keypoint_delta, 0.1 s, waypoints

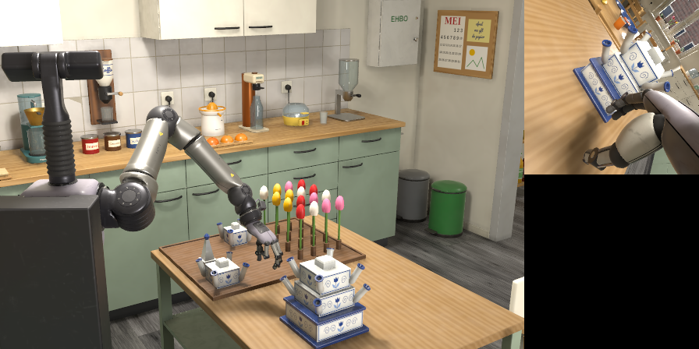R 10 710 1545, 0 100 -1, 69 -1 -72, 55, tips 13 6 105, 20 73 105, 5 74 106, -9 34 55. Base. Camera 833, 0 28 96, 100 1 0

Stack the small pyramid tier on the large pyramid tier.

R448520539510500510489501493t500500500i500501501m500500500r500500500 B500500501
